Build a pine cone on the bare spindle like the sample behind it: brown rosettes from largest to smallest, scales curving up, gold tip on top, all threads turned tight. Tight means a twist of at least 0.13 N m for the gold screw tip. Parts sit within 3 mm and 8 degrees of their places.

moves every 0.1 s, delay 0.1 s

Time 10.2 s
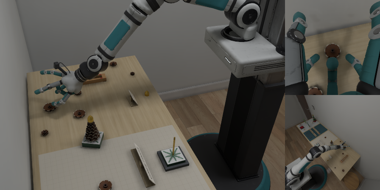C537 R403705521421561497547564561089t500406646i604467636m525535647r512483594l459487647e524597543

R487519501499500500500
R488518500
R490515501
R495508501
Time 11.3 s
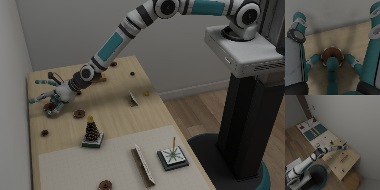C537 R396715521421561497547564560089t500406646i604467636m525535647r512483594l460487647e520609543

hold
hold
Rl502501499
Rm498498499l502502499
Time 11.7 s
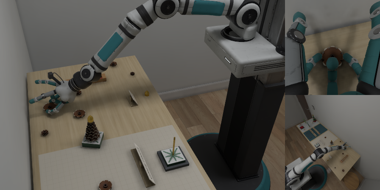C537 R396715521421561497547564560085t500406646i604467636m521529647r512483594l466488647e520609543

Rm497497498l503503498
Rm496496497l503503498
Rl504503498
Rm496496498l505503499
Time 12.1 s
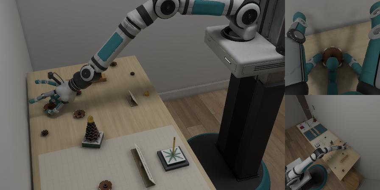C537 R396715521421561497547564560084t500406646i604467636m521528646r512483594l466489646e520609543

hold
hold
R508487501t500498499m499500501l502500500
R516474499m498499501
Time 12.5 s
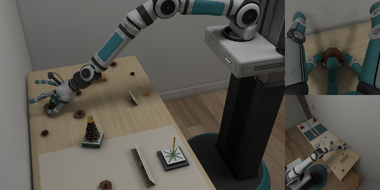C537 R397715521421561497547564560084t500406646i604467636m521528646r512483594l466489647e521606543

R525465493500498500500t500498499m497499501l503499500
R532465487500497500500l503500499
R536467481500496500500m497498499l504501498
R538470476500495499500l503503499
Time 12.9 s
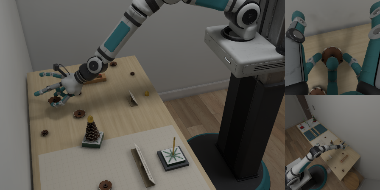C537 R408700516421561494545565562086t500404645i604467636m520529648r512483594l467488647e528587541

R539474473500495499500
R540478472500495500500
R540482471500494500500
R541483470500493499500
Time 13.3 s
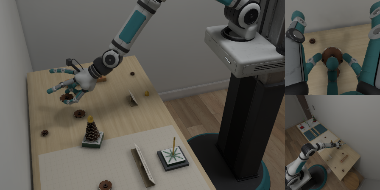C537 R425689504421561488540565565086t500404645i604467636m520529647r512483594l467489647e539574537

R542485470500493500500
R543487471500493500500
R544489472500493500500
R544490473500493500500
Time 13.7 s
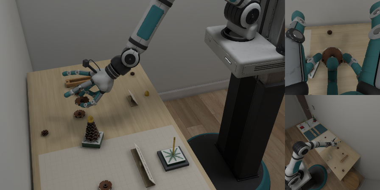C537 R444683490423561480533564569086t500404645i604467636m520529647r512483594l467489647e549565533

R545491474500492499500
R546492476500492499500
R547493477500492500500
R548494478499492500500
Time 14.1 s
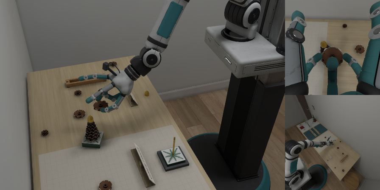C537 R464680478426561471525564573086t500404645i604467636m520529647r512483594l467489647e560558531

R548496480499492500500
R549497481500492500500
R550497482500492500500
R551498484500491499500
